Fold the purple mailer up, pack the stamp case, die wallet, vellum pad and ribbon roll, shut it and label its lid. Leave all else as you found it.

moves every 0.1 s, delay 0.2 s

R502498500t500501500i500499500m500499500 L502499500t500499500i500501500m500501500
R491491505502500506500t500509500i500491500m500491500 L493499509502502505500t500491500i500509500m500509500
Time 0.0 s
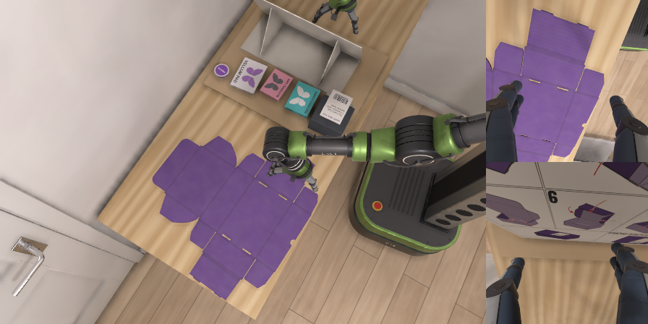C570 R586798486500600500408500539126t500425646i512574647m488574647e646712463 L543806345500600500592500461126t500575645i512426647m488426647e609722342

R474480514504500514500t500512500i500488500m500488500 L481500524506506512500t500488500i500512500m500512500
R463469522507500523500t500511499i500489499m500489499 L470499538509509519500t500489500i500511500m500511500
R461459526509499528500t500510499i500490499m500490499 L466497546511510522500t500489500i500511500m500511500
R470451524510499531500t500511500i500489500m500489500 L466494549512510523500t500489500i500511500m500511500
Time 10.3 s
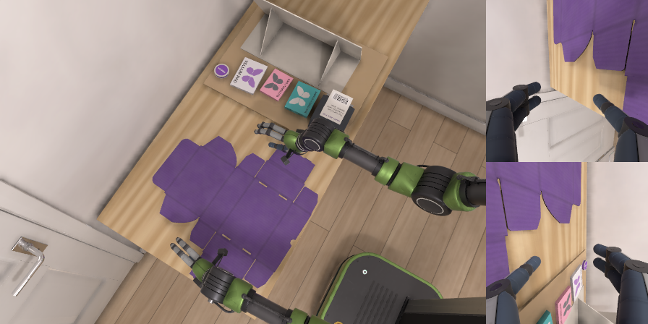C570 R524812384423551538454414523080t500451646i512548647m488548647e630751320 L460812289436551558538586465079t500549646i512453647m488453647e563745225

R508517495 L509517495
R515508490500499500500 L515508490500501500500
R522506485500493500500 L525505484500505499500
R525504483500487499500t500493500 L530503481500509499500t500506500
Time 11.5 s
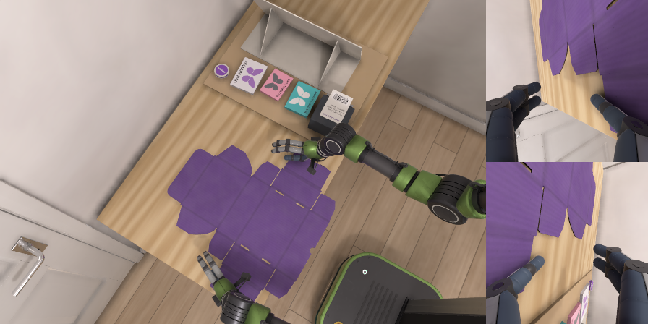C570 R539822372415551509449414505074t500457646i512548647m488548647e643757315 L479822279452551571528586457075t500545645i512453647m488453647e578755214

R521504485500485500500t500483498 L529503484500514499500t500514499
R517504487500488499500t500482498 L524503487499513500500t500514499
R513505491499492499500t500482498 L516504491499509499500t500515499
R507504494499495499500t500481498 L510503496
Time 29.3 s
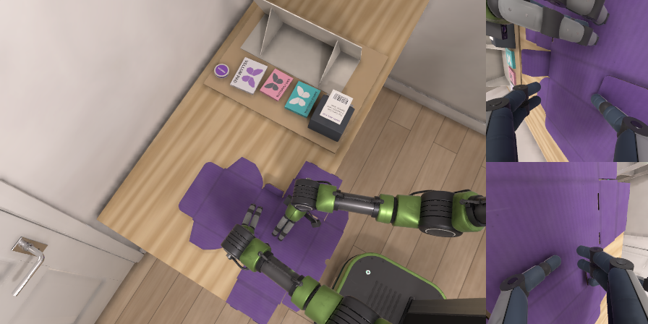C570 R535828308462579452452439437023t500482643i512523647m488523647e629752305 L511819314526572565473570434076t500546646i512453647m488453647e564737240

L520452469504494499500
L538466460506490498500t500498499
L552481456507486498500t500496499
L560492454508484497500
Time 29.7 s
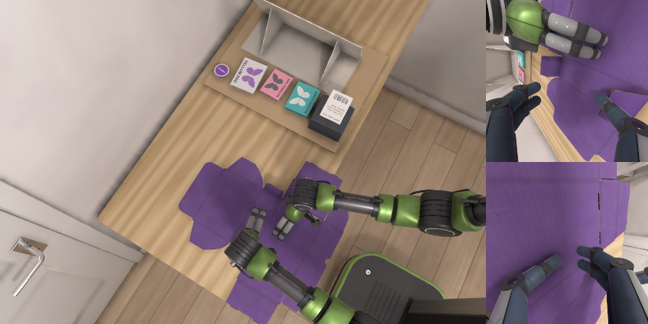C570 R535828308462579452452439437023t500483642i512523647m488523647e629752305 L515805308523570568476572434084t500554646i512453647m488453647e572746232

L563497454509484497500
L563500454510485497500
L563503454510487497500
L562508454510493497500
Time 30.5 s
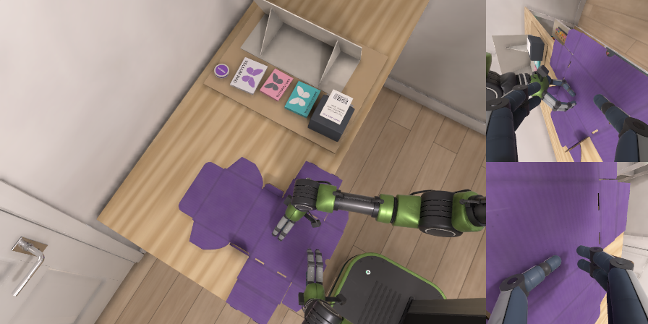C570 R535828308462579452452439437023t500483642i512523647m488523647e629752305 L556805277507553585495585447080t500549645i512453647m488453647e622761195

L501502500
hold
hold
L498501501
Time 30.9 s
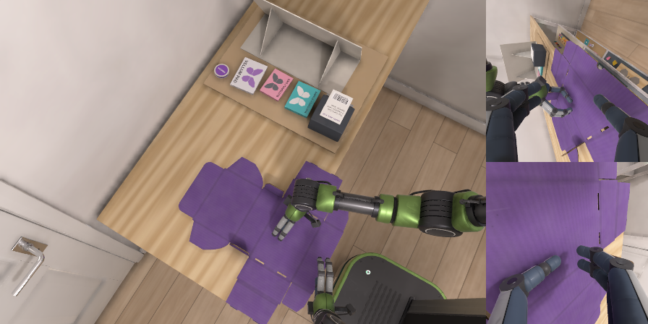C570 R535828308462579452452439437023t500482642i512523647m488523647e629752305 L561806274509550586495587451080t500549645i512453647m488453647e631760191

hold
L497502501
L496503502
L495503502
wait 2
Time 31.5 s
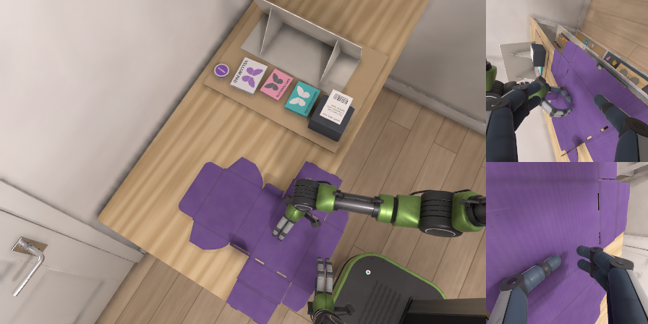C570 R535828308462579452452439437023t500482642i512523647m488523647e629752305 L561806274509550586495587451080t500549645i512453647m488453647e630760191

hold
L507517489503504499500
L514533478507506499500
L516547475510504499500
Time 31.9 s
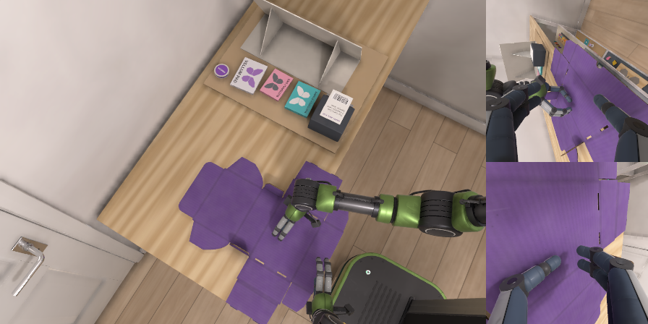C570 R535828308462579452452439437023t500482643i512523647m488523647e629752305 L560806274509549586495587451080t500549645i512453647m488453647e630760191

L512550482511499499500
L504548494510493499500
L497542505508489499500
L489528516505486499500
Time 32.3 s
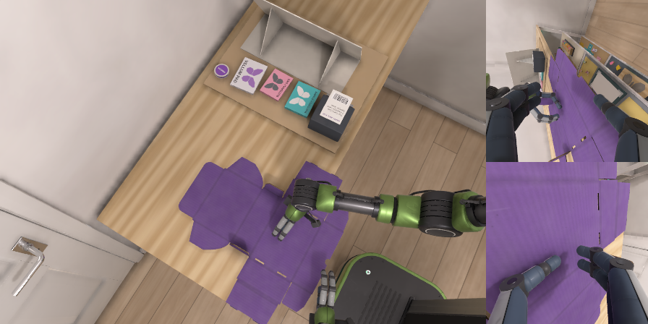C570 R535828308462579452452439437023t500482643i512523647m488523647e629752305 L565821266513539591494592462080t500549645i512453647m488453647e635759192

L485511523501484499500
L486489521496486500500
L490472515493488500500
L489462513490489499500
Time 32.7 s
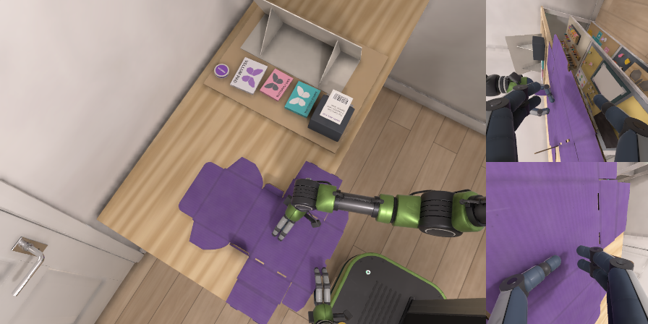C570 R535828308462579452452439437023t500482642i512523647m488523647e629752305 L562829271498534594501594466080t500549645i512453647m488453647e634759192

L485461514489487498500
L477464518488484498500
L471469521488481498500t500496501
L465477524489476497500
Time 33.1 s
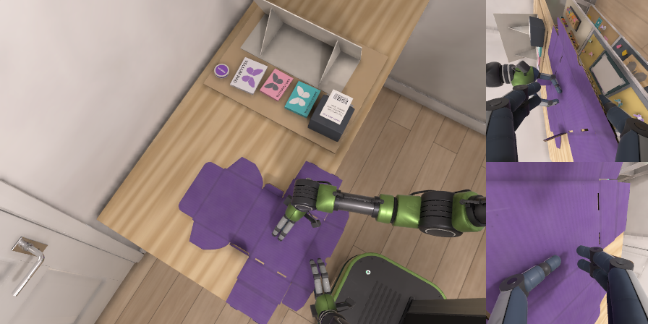C570 R535828308462579452452439437023t500482643i512523647m488523647e629752305 L558817275486544588508590456083t500553645i512453647m488453647e635758187

L461484526490473497500t500493501
L459494526491470496500t500492501
L458503525491470495500t500492501
L459513523492469495500t500492501
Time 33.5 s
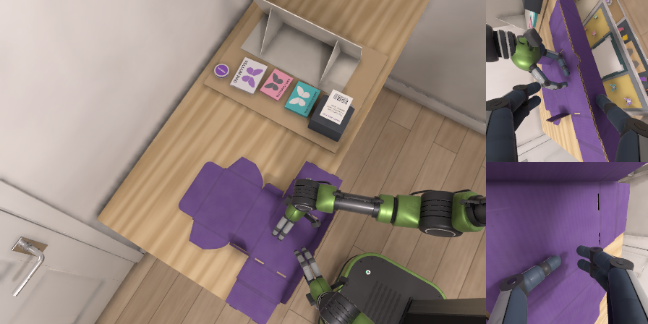C570 R535828308462579452452439437023t500482643i512523647m488523647e628752305 L547810282465556575525583449083t500553645i512453647m488453647e626760189

L462518521493471495500t500491500
L473516515495480496500
L484510509t500494500
hold
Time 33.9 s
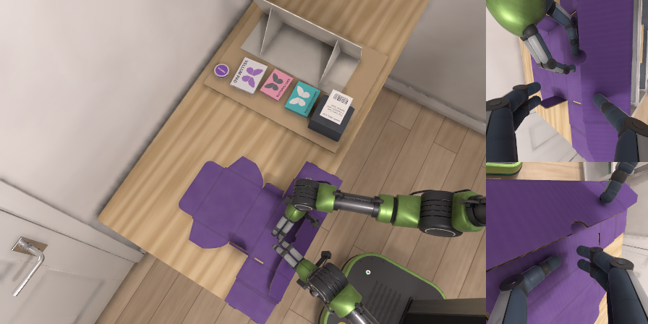C570 R534828308461579453452439437024t500481643i512523647m488523647e628752305 L535814287446566552547575454078t500548645i512453647m488453647e614762201

hold
L492506505502500502500t500496501
hold
L492506505t500496502
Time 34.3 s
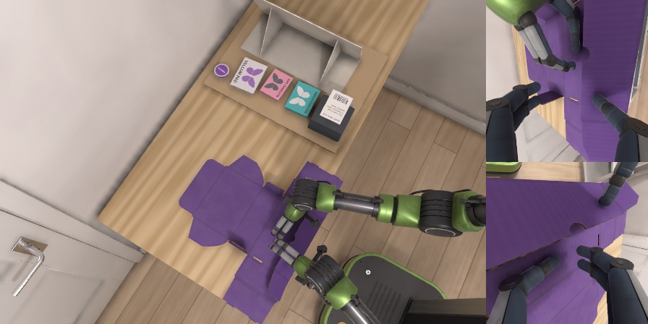C570 R534828308461579453452439437025t500481643i512523647m488523647e628751306 L534814288445569547552572455078t500548645i512453647m488453647e611762205

Lt500497502
hold
hold
hold
Lt500498502
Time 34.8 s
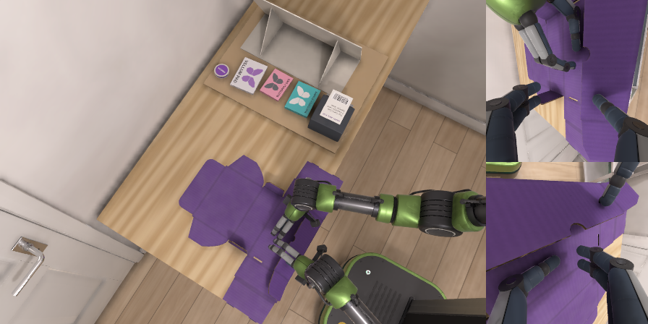C570 R534828308461579453452439437025t500481643i512523647m488523647e628751306 L534814288445569547553572455078t500548645i512453647m488453647e610762205

hold
Lt500498501
hold
hold
hold
Lt500498501
hold
Lt500499501
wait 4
Lt500499500
hold
hold
Lt500499501
hold
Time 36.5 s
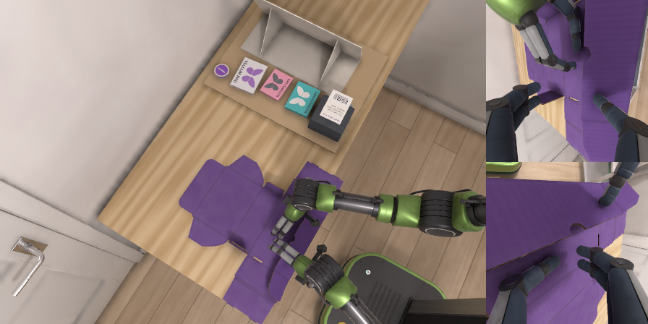C570 R534828308461579453452439437025t500481643i512523647m488523647e628752306 L534814288445569547552572455079t500549645i512453647m488453647e610762205

hold
hold
hold
hold
hold
Lt500499502
hold
hold
hold
hold
hold
hold
hold
hold
hold
hold
Lt500499500
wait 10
Lt500499502
hold
hold
hold
hold
hold
hold
hold
hold
Lt500499500
hold
hold
hold
hold
hold
hold
hold
hold
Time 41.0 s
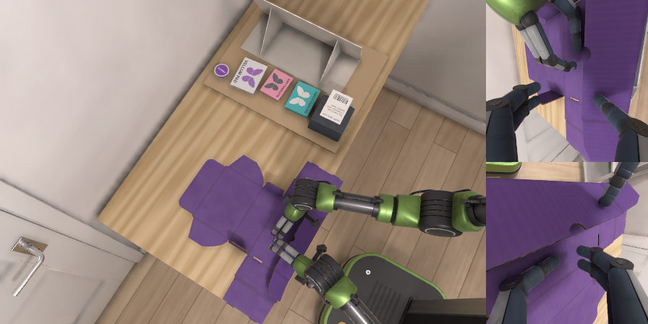C570 R534828308461579453452439437025t500481643i512523647m488523647e628752306 L534814288445569547552572455079t500549646i512453647m488453647e610762205

hold
hold
hold
Lt500498502
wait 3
L503500500505510505500
L514493494508520507500
L525490488510527508500t500498500
L532490483510529507500
L539496478509530506500t500500499
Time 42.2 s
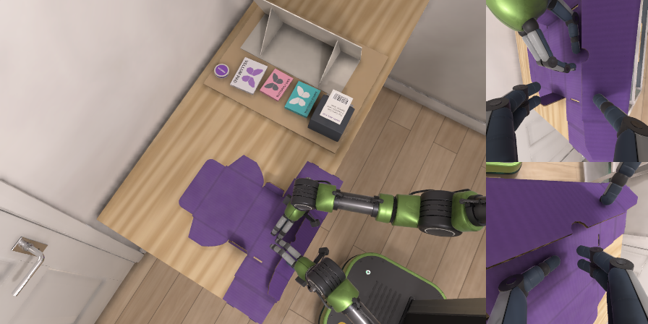C570 R534828308461579452452439437024t500481643i512523647m488523647e628752305 L536813287448566554546575453079t500548647i512453647m488453647e613762202

L539503475509529505500
L522511471506526503500t500502500
L501516468503522502500t500502500
L484519466501519501500
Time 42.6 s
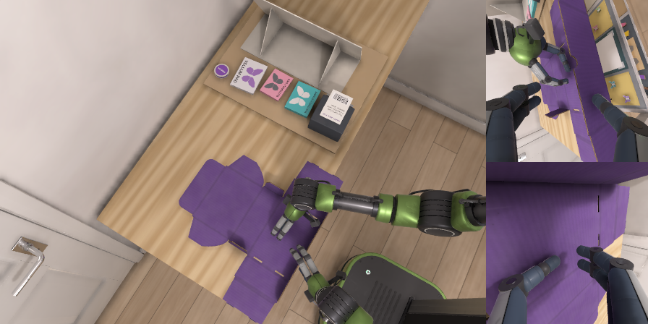C570 R534828308461579452452439437024t500481643i512523647m488523647e628752306 L548810281466556575524583449078t500547646i512453647m488453647e626760190

L478520465500518500500
L476520465499518499500
L477518467498517500500
L484513477499513500500
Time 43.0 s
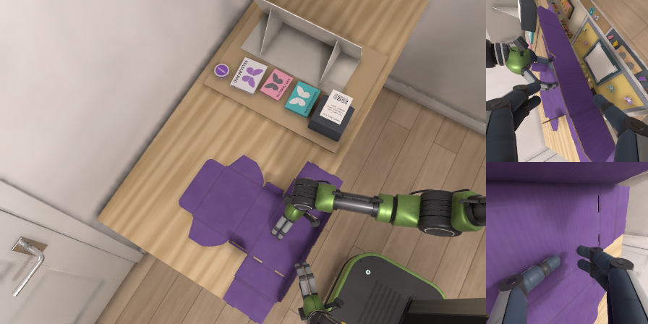C570 R534828308461579452452439437024t500481643i512523647m488523647e628752305 L547816270485553583509585448079t500549646i512453647m488453647e629760193

L492507488499507500500
hold
hold
hold
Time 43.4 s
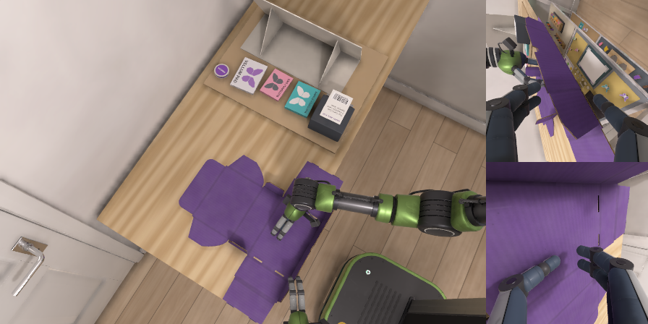C570 R534828308461579452452439437024t500481643i512523647m488523647e628752305 L542820261498554584501584446079t500549646i512453647m488453647e623761198

hold
hold
hold
L500501501
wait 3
L484500505500504500500t500493500i500507500m500507500
L470499511500509500500t500489500i500511500m500511500
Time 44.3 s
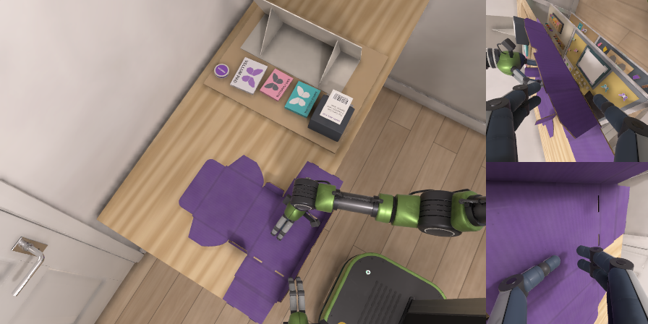C570 R534828308461579452452439437024t500481643i512523647m488523647e628752305 L542820261499554584501584446079t500549646i512453647m488453647e623761198

L460498519500515500500t500489500i500511500m500511500
L462498526499520500500t500489500i500512500m500512500
L472497534499524500500t500488500i500512500m500512500
L484497540500526500500t500500499i500513499m500513499
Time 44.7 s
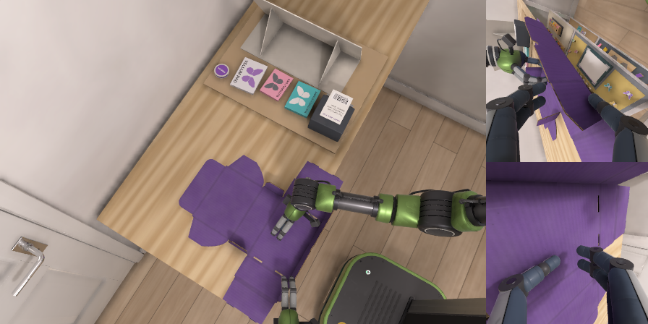C570 R534828308461579452452439437024t500481643i512523647m488523647e628752305 L535820263506554584496584446061t500540646i512462647m488462647e613762201

L499498543500525500500t500497499i500502499m500502499
L511500542500522500500t500496499i500499499m500499499
L523501536500519500500t500491498i500501499m500501499
L531502529500516500500t500493499
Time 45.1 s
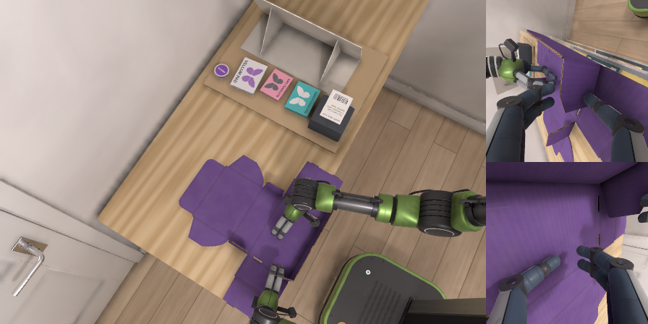C570 R534828308462579452452439437024t500481643i512523647m488523647e628752305 L529819275530554579481584449043t500535645i512474646m488474646e594759209

L538503518500514500500t500494499i500504500m500504500
L539504509500511500500t500495500i500504500m500504500
L529503503500507500500t500494499i500505499m500505499
L513502500t500494499i500506499m500506499
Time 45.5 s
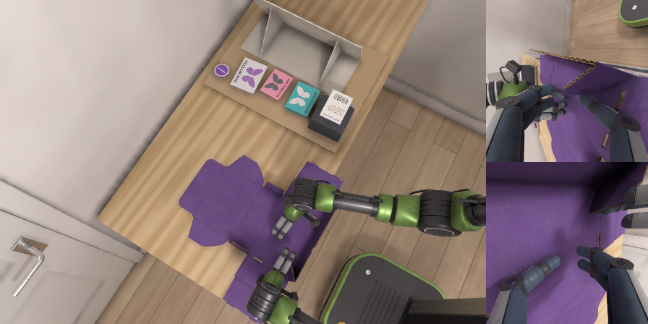C570 R534828308462579452452439437024t500481643i512523647m488523647e628752305 L539819286545554571470584454035t500527644i512475646m488475646e592758213

L491499500500498500500t500493499i500506499m500506499
L474499499500494499500t500493498i500506499m500506499
L463498494500490499500t500493498i500506499m500506499
L461498487500488500500t500507503i500495502m500495502
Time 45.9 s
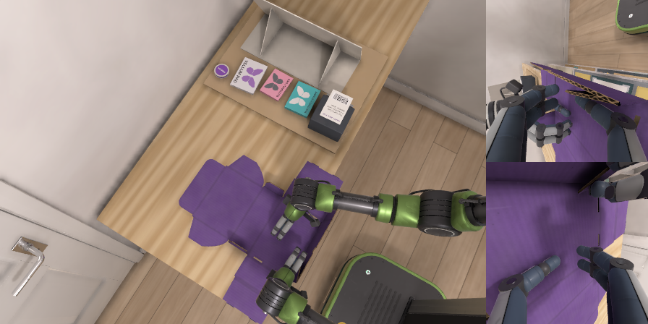C570 R534828308461579452452439437024t500481643i512523647m488523647e628752305 L545820286549555568468584456021t500520643i512481645m488481645e595759212

L466499478500486500500
L471499471500484500500t500507503i500494502m500494502
L474491470500480500500i500498501
L475480473499477500500
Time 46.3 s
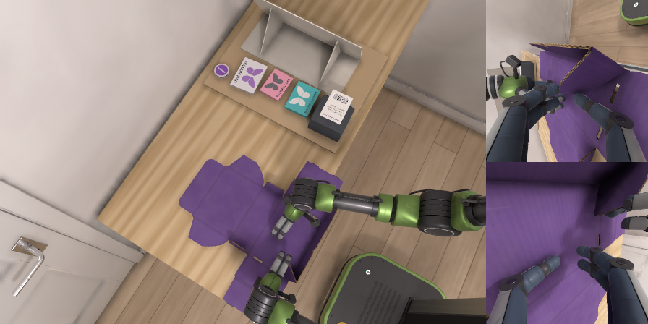C570 R534828309462579452452439437024t500481643i512523647m488523647e628752305 L533819283540554574474584452024t500521645i512480646m488480646e591758212

L478464482499483500500
L480452492498491501500
L478455506493501503500
L473468518486507506500
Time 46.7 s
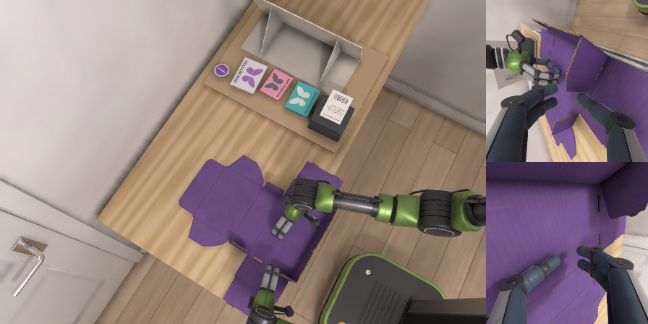C570 R534828308461579452452439437024t500481643i512523647m488523647e628752305 L524813273522555581486584447028t500523646i512478647m488478647e595759208

L469487528480511508500
L467501534476513510500
L467510536474514511500
L467513537474514511500
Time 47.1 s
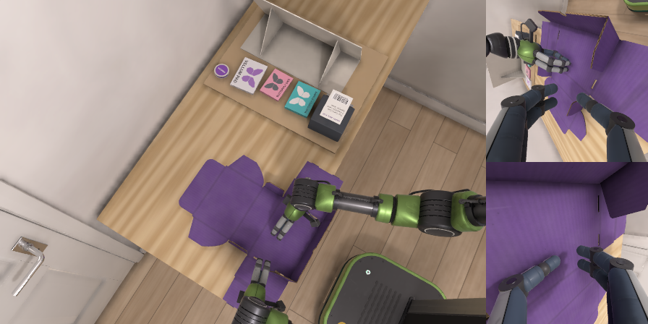C570 R534828308461579452452439437024t500481643i512523647m488523647e628752305 L516801277521566572479575438028t500523646i512478647m488478647e586756213

L467513537474514512500
L469512535475513511500
L479508525482509508500
L489504513490505505500
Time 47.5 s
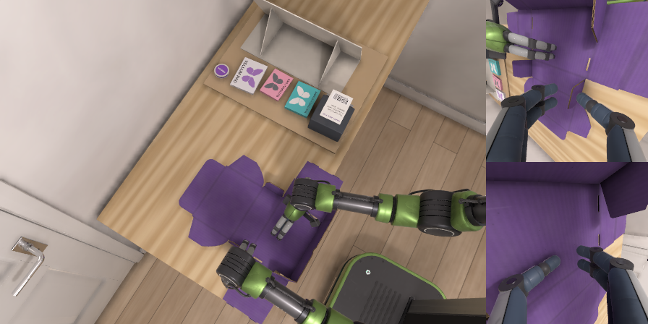C570 R534828308462579452452439437024t500481643i512523647m488523647e628752305 L504805288522587545459550424028t500523646i512478647m488478647e571746229

L497502504
hold
hold
hold
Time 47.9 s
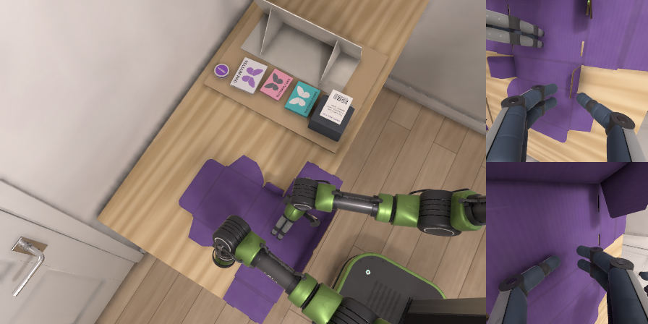C570 R534828309462579452452439437024t500481643i512523647m488523647e628752305 L499807294518594529449534421028t500523646i512478647m488478647e565738239

hold
L500501500
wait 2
L503510501500499500500t500494500i500506500m500505500
L506520502500498500500
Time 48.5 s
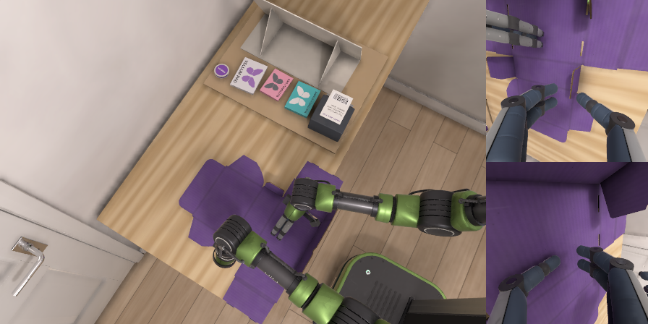C570 R534828309462579452452439437024t500481643i512523647m488523647e628752305 L499807294518594529449534421028t500523646i512478647m488478647e565738239

L506527502t500494500i500506500m500505500
L503527502t500494500i500506500m500505500
L500526501t500494500i500506500m500505500
L500525501t500494500i500507500m500505500
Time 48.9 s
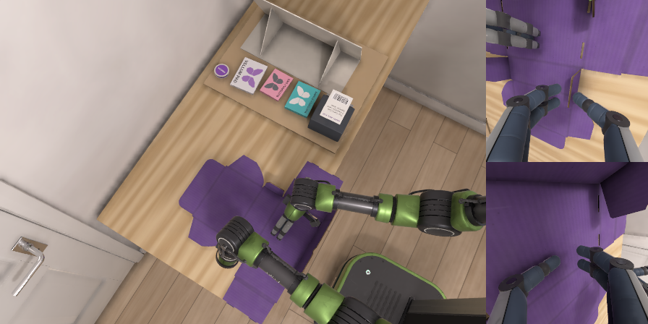C570 R534828309462579452452439437024t500481643i512523647m488523647e628752305 L501814294518594529451534420016t500517646i512484647m488483647e565738240

L500518500t500494500i500507500m500505500
Lt500494500i500507500m500505500
Lt500497500i500506499m500506500
Lt500500499i500502499m500503500
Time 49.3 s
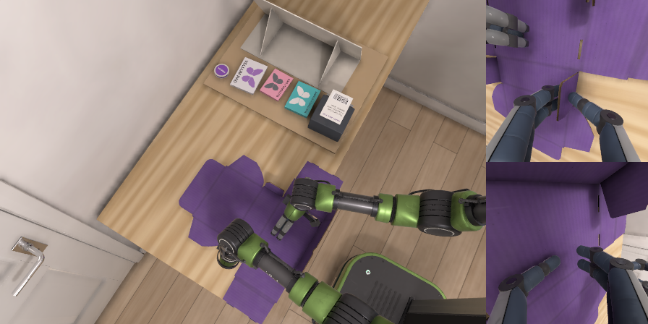C570 R534828309462579452452439437024t500481643i512523647m488523647e628752305 L501821294518594529451534420003t500510646i512491648m488489647e563736241

Lt500490495i500510495m500507496
Lt500480490i500517492m500513493
L505498497t500474485i500521489m500518490
L511495493500501499500t500476486i500521489
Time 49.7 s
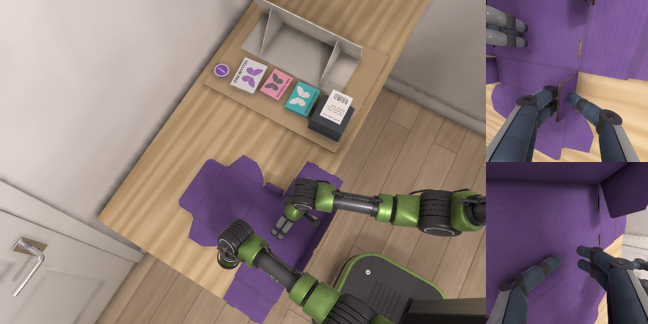C570 R534828309462579452452439437024t500481643i512523647m488523647e628752305 L501821294517594529451534420000t500508645i512493647m488492647e563736241

L516493489500502499500
L520494487i500522489
L522496486t500478487i500522488m500518491
L523500486
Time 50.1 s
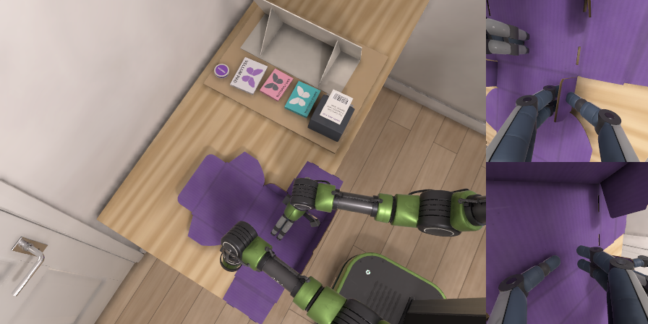C570 R534828309462579452452439437024t500482642i512523647m488523647e629752305 L504820292517594529450534420000t500506644i512492648m488492646e567740238

L523503486
L523507486
L522510487t500480489i500524487
L521513487
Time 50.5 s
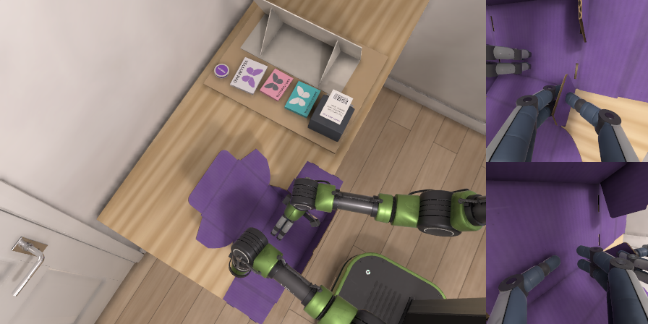C570 R534828308462579452452439437024t500482642i512523647m488523647e629752305 L510819288517594529449534421000t500505643i512492648m488492646e575747233

L520516488
L518518489
L513515493t500481490i500525485
hold
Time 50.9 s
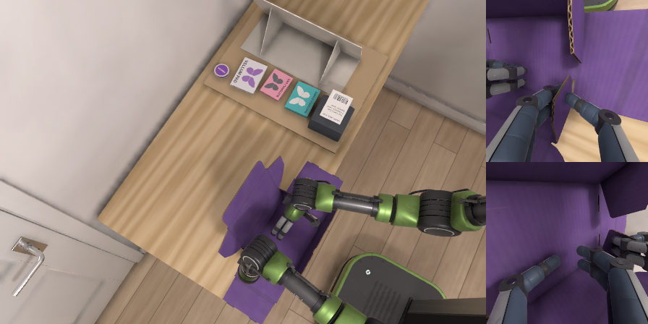C570 R534828308462579452452439437024t500482642i512523647m488523647e628752305 L516823284517594530450534421000t500505643i512491649m488492646e580751228

hold
hold
hold
L506507503499487499500t500485494i500522488m500516493
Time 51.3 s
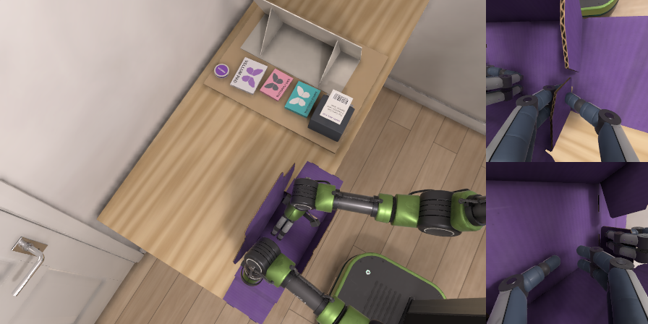C570 R534828308462579452452439437024t500482642i512523647m488523647e628752305 L517825283517594530450534421000t500504643i512491649m488492646e582752227

L509511508500474498500t500488495i500520489m500513494
L509515511500466498500t500491497i500518490m500512495
L508517512501466498500t500492498i500518491
L505520511503471498500t500494498i500517491m500511495
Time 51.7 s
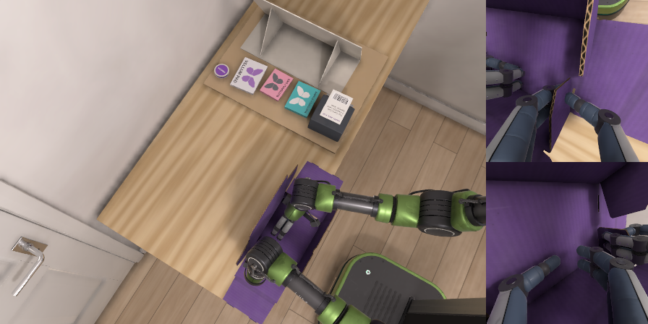C570 R534828308462579452452439437024t500481643i512523647m488523647e628752305 L519826285512594533464535413000t500504643i512491649m488491646e583752227

L504524509504476498500t500491496i500515493m500510496
L502526508505479498500t500491496i500513494m500509496
L502525507505481499500t500492497i500514494
L502522504503487499500t500495499m500510496
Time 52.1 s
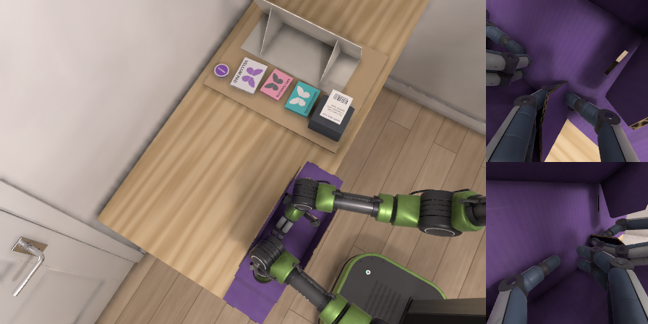C570 R534828308461579452452439437024t500481643i512523647m488523647e628752305 L520830289501592539495539408000t500503642i512489648m488490647e583752228

L501521503501493499500
hold
Li500515496
hold
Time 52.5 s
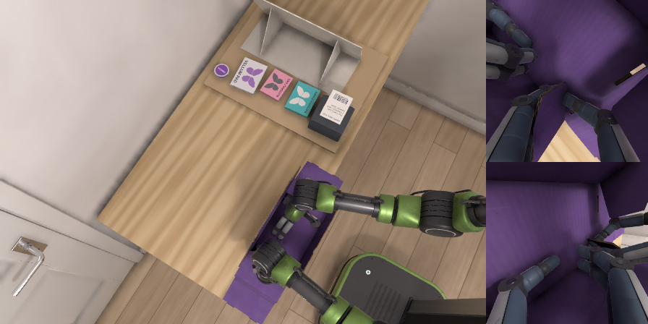C570 R534827308461579453453439437026t500480643i512523647m488523647e628751306 L520831290495590543508543410000t500501641i512488647m488488647e583752227

hold
R505507498t500455501i500509500m500509500
R506493498t500446498i500517500m500517500
R512472500t500440494i500523500m500523500
R518456504498502499500
R517452507495511505500
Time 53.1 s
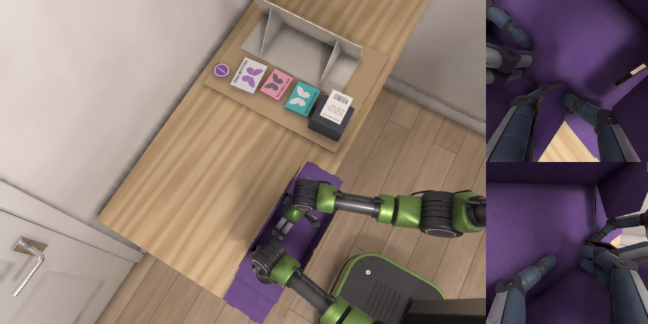C570 R534825307461579452453438437043t500471645i512530647m488530647e629752305 L520831290496590543508543410000t500501641i512488647m488488647e583752227

R511453508492520512500t500501500
R508458507490528516500t500524506
R506461507489531518500t500527506
R505462507488532518500t500519503
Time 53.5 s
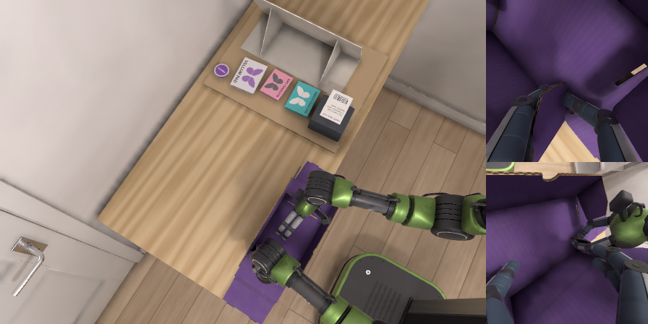C570 R540810309453575454449434444107t500422639i512547647m488547647e640757304 L520831290496590543508543410000t500501641i512488647m488488647e583753227

R504463507488531518500t500509501
R499463509489530518500
R493464513490527516500
R481472518493519511500t500501500
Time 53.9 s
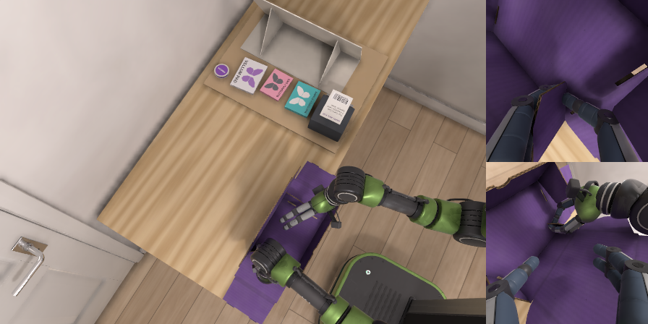C570 R541796311424557468450418473081t500449645i512547647m488547647e656761300 L520831290496590543508543410000t500501641i512488647m488488647e583752227

R470482522496510506500
R463491524
R462498524
R464503524
